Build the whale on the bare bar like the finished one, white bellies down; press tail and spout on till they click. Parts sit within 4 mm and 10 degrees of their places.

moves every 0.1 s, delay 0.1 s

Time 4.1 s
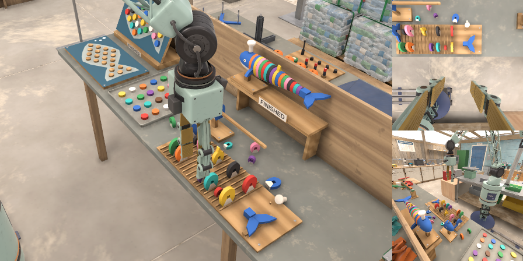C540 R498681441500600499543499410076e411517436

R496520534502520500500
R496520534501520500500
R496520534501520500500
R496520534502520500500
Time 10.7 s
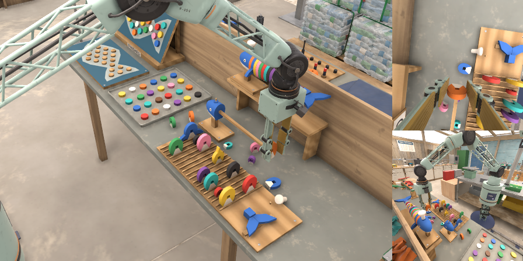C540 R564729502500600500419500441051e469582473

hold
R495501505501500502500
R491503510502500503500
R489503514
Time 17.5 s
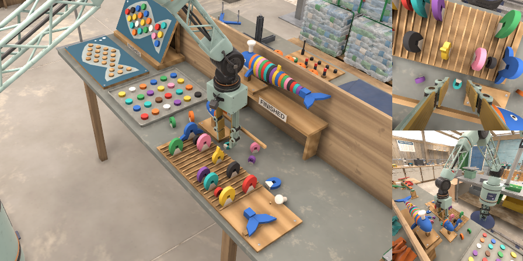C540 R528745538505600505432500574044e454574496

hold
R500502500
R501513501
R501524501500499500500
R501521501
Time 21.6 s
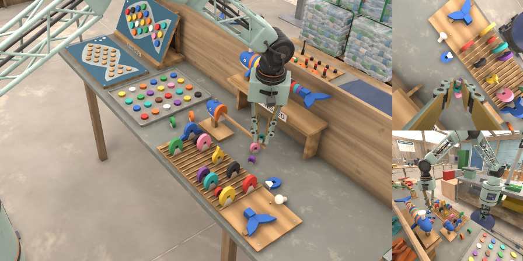C540 R556720509500600505401499515022e461571475

R525503474500480499500
R525503474499480499500
R525502473500481500500
R525503474500481500500
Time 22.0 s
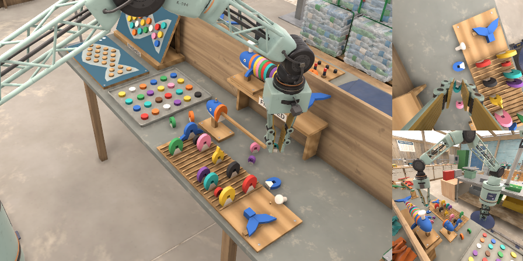C540 R566721499498600505401499486022e467577468

R525502473500481499500
R526504473500481499500
R527505472500481499500
R524514476500480500500
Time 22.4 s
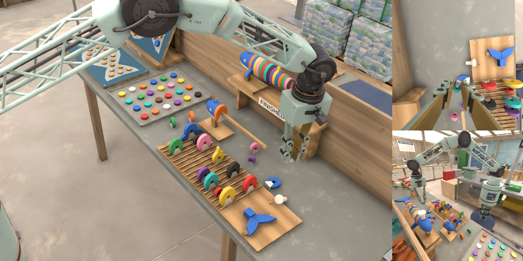C540 R577722487497600505408499460022e474586462

R517526482500480499500
R510539489500481499500
R504547496501481499500
R501547500501482499500
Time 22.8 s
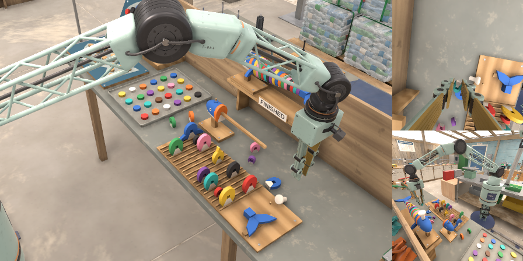C540 R583733480494600505423499436022e481599458

R500542501501486499500
R500529500500491499500
R500514500500496499500
hold
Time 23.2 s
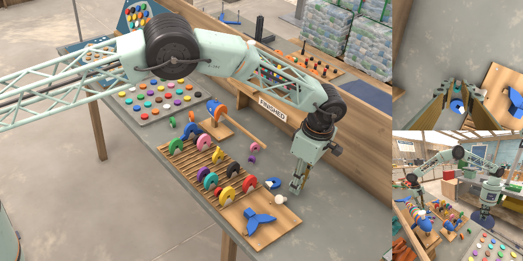C540 R583749481494600504437499423022e485610458

hold
hold
R500507500
R500512500500500499500
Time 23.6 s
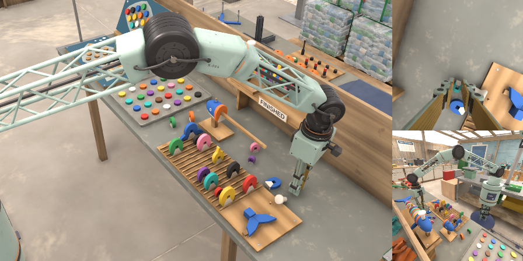C540 R583749481494600504437500423022e484610458

R500511500
hold
hold
hold
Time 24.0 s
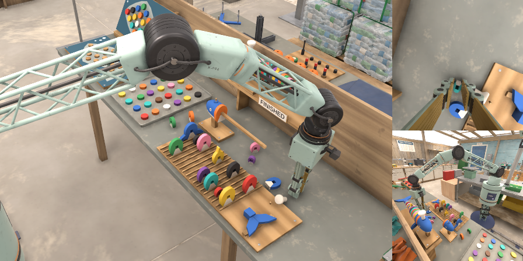C540 R583752481495600504437501423022e485611458

hold
R500499501500500500522
hold
R500498500
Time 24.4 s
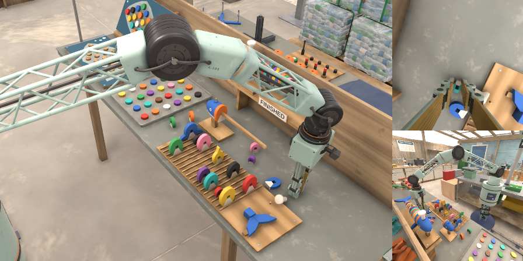C540 R583752481495600504437500423027e485611459

R499497500
R493491504500503500500
R487485508501506499500
R482484511502511499500
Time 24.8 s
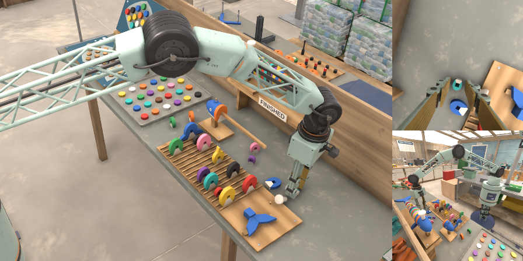C540 R581750482496600505434501424044e484609459

R479488511503516499500
R479493512504519499500
R480492511505519499500
R482493510505518500500
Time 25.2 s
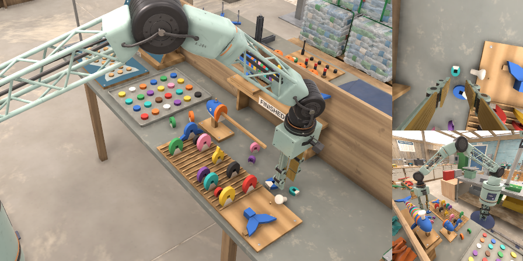C540 R573745487500600510419506441044e478595460

R483495510505518501500
R484495510505518501500
R484495510506518501500
R484495509506518501500
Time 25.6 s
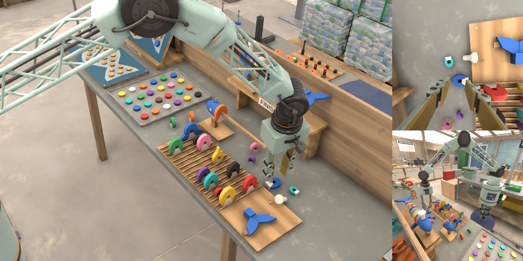C540 R566743491504599516407510465044e474585459

R484496509506518501500
R484496509506518502500
R483496509506518502500
R483496510507518502500
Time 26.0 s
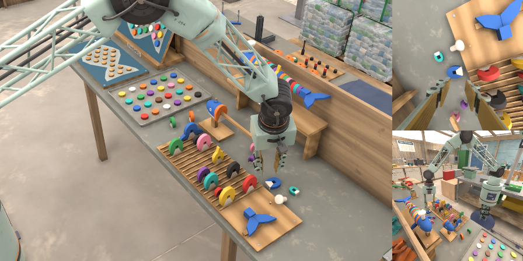C540 R559741495509597522401511492044e470577459

R482496511507517502500
R482497511507517503500
R482497511507517503500
R480499511508517503500
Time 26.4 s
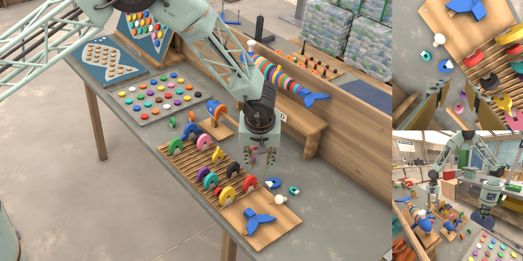C540 R552740499513595529402508519044e465571459

R479500512508517503500
R482503511506514504500
R486507508505511503500
R492507504503506502500
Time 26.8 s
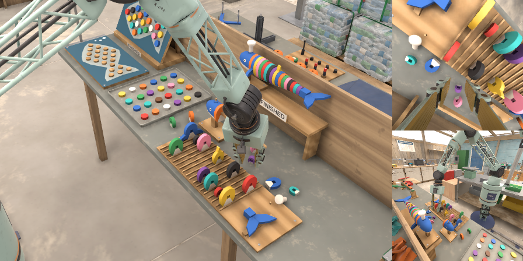C540 R544740504517593534409502541044e462566460

hold
hold
hold
hold
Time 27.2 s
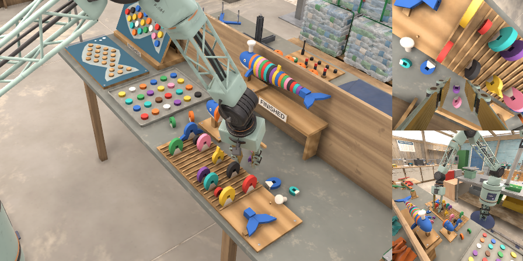C540 R543741504518592535410500544044e462567460

hold
R500501501
hold
hold
hold
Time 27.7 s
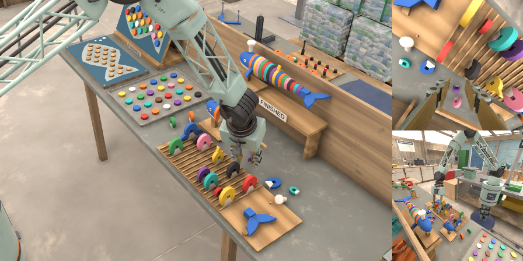C540 R543742504517592535410500544044e462567460

R503507509
R507515517
R510520521
R510517518
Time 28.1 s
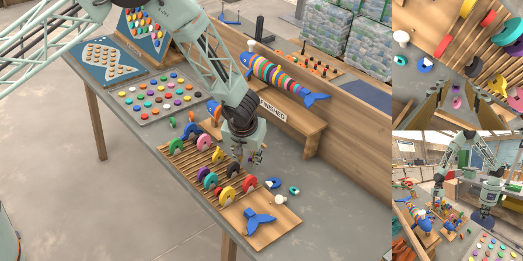C540 R545746509517592535410500544044e464570462

R508514516
R508512515
R505507509
hold
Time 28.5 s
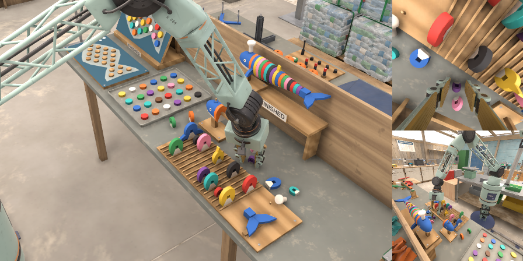C540 R548751515516592535410500544044e467577467

hold
hold
hold
hold
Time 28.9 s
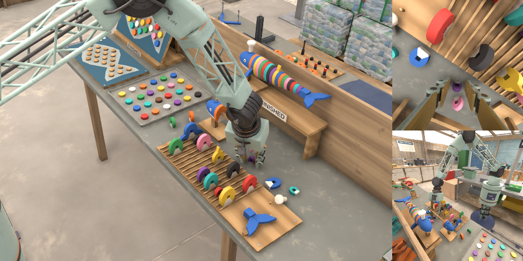C540 R548752515517592535410500544044e468578468

hold
R500499499
hold
hold
hold
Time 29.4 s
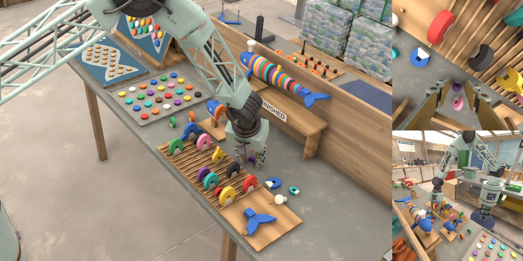C540 R548751515517592535410500544044e467577468

R500501500500500500460
R500500500500500500460
R500500500500500500460
R500500500500500500464
hold
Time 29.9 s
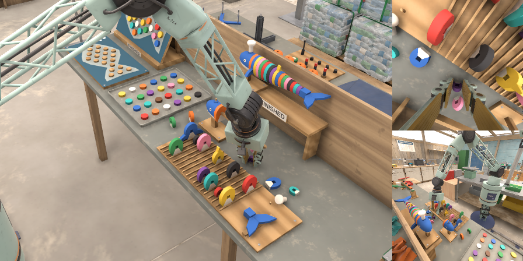C540 R548751515517592535410500544025e467577468

hold
R499498498
R495489488
R492480477500499500500
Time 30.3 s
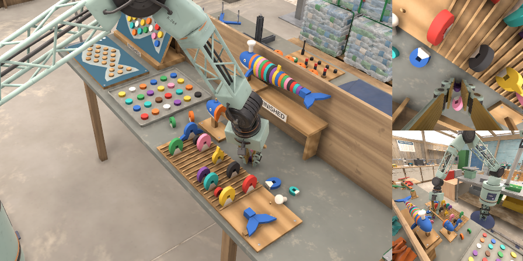C540 R548751515517592535410500544020e467577467

R500477470500497500500
R514483472500494501500
R531495479499488503500
R542503486499483502500
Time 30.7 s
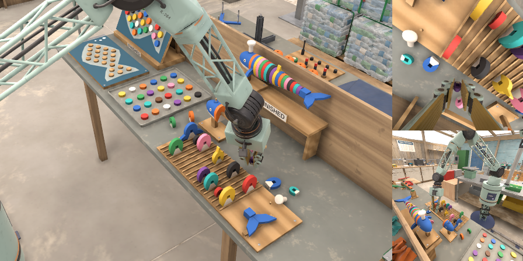C540 R549743505517592536408501540020e465571460

R547509491499480500500
R545508492500480499500
R545507492501481498500
R545508492502482498500
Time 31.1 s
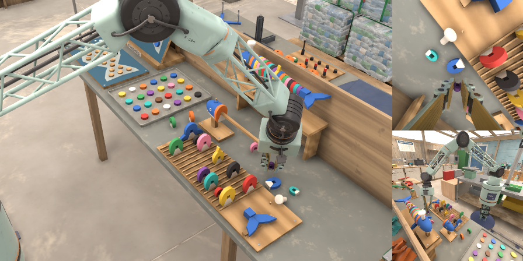C540 R566745499503593536401498514020e476588455

R542508493503485498500
R535507495503489498500
R521505497502494497500
hold
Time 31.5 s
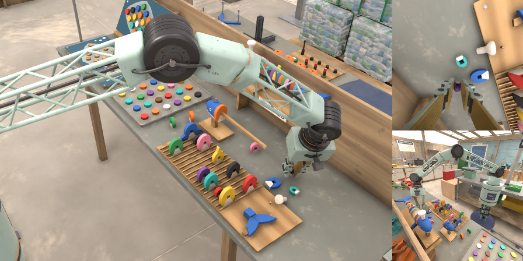C540 R583747496494592538400497492020e486610451

hold
hold
hold
hold
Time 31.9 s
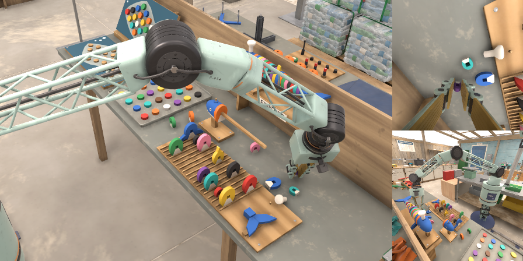C540 R585748496496592539400500490020e486611450

R501500501
R501500502
hold
hold
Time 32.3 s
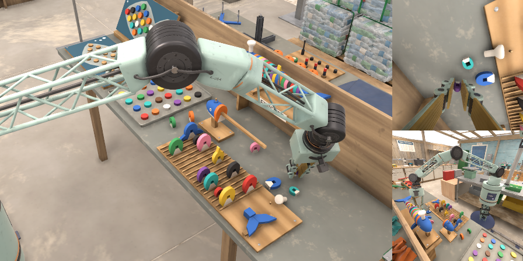C540 R585748496496592539401500490020e486612451

hold
R500507500501500500500
R500513500502500500500
R500512500
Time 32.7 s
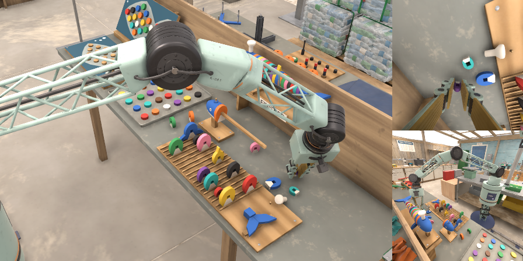C540 R585749496496592539401500490020e486612451

hold
R500500499
hold
hold
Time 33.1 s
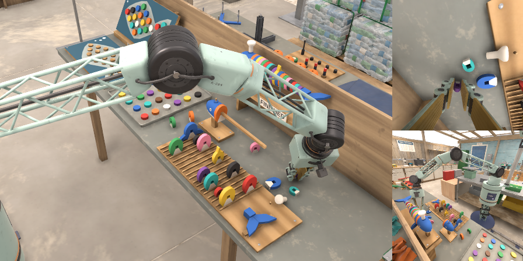C540 R585751496496591540400500490020e487614450

hold
R500500501500500500522
R500499500
R500498500
R500495500
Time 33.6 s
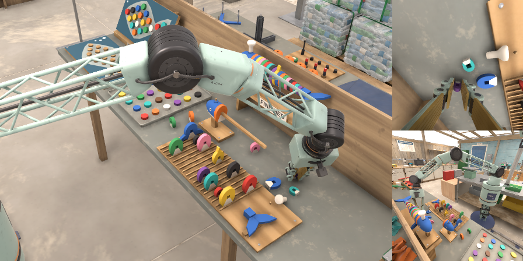C540 R585751496496592540401500490028e487614450

R499483501499499500500
R498467501
R494452503497497499500
R490446505496495498500
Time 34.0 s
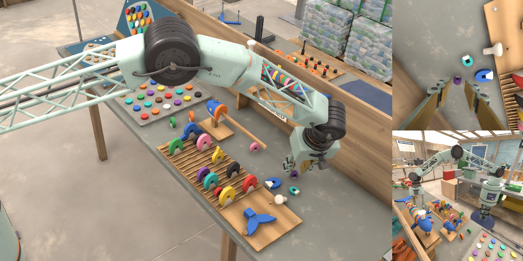C540 R584742497496592539401501489042e485609450

R480448512495494498500
R471455516494493498500
R460469523493492498500
R453482527493492498500
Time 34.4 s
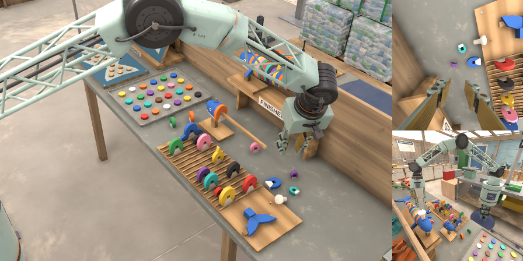C540 R575722502498594533402504481042e476589455

R449495529493492499500
R448501530493491499500
R449505530492491499500
R449504530492491499500
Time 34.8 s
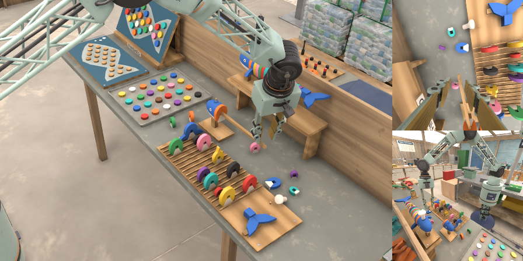C540 R555720514499597524405507469042e464571466

R448503530493491499500
R448504530493491500500
R448504530493491500500
R449505529493491500500
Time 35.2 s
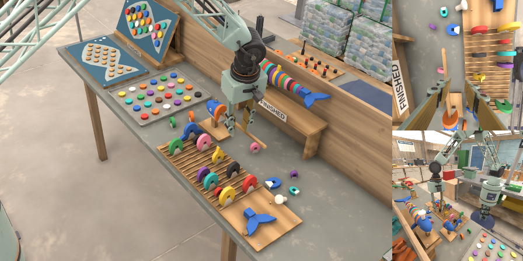C540 R533722525500599515410506457042e453561478

R449505529493492501500
R449505529493493501500
R449506530494493501500
R450508528495493501500
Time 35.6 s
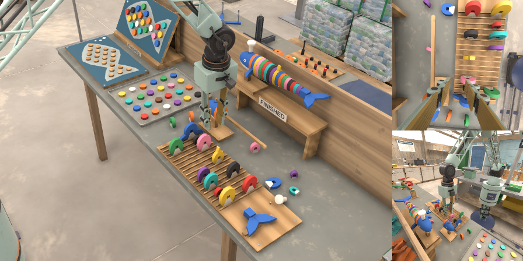C540 R512724538500600505415503447042e442556491

R460513523496495501500
R471516517497497501500
R485511509
R495505503500499502500
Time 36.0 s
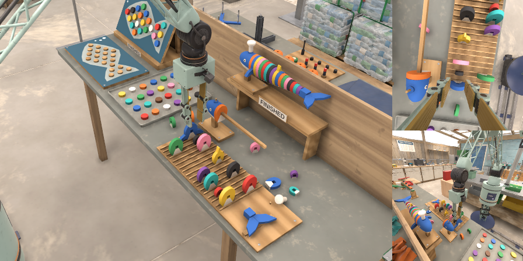C540 R497729546500600500419500442042e434554502

hold
hold
hold
R500500500
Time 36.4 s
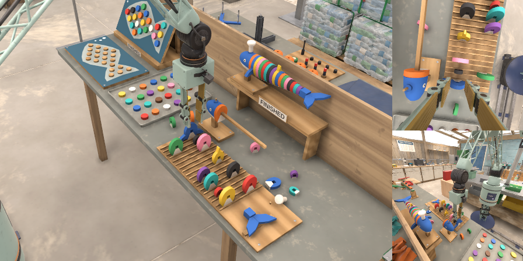C540 R497729546499600500419499441042e434555502

hold
hold
hold
R500500499500500500535
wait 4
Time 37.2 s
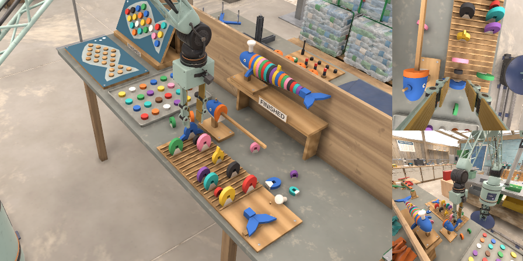C540 R497730546499600500419499441054e434555502

hold
hold
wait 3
R499508500500500499500
R499521500
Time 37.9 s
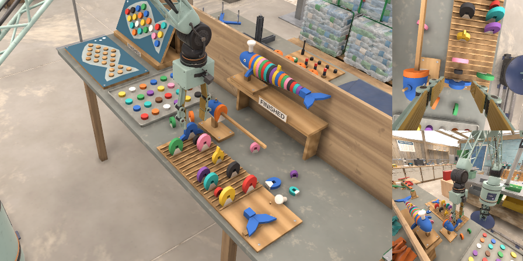C540 R497730546499600500419499441077e434555502

R499531501
R500531501
R500522500
R500510500500500499500
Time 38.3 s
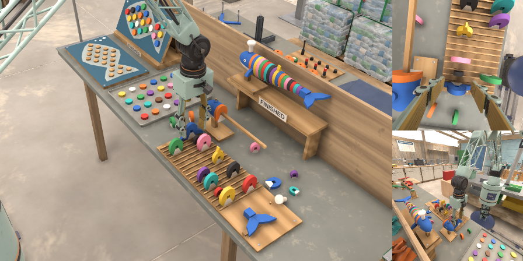C540 R496741547499600500419499441077e438562505

hold
hold
hold
R500500500500500500460
R500500500500500500460
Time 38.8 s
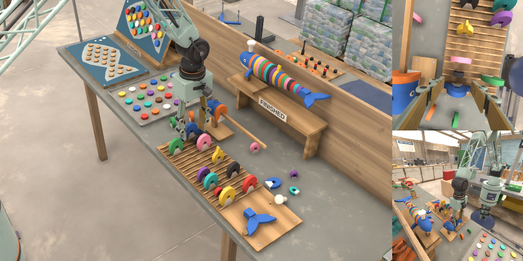C540 R496742546500600500419500441077e439563506

R500500500500500500460
R500500500500500500460
R500500500500500500460
R500500500500500500490
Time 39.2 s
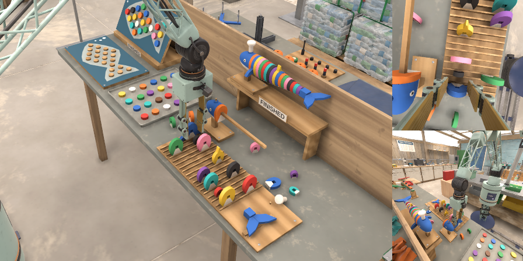C540 R496742546500600500419500441055e439563506

R500500500500500500490
R500500500500500500490
R500500500500500500490
R500500500500500500490
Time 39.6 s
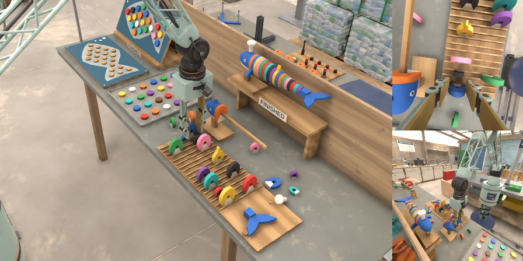C540 R496742546500600500419500441048e439563506

R500500500500500500490
R500500500500500500490
R501491499500500500490
R502475499500500500490
